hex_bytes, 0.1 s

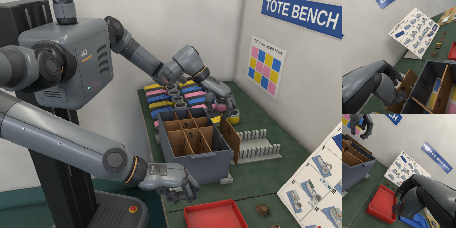R 22 490 444, 35 94 4, 93 -35 9, 18, tips 17 29 123, 25 64 124, 6 64 124, -13 41 66. L 163 447 770, 9 100 -4, -95 10 29, 26, tips 16 -25 124, 25 -68 125, 6 -68 124, -13 -40 67. Base. Camera 1403, 0 50 87, 100 1 0

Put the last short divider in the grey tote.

800800800800800800D038008008008008008008008008008008008007DE7958227F87DE6C0BA5800800800800800800800800800800800800800800800
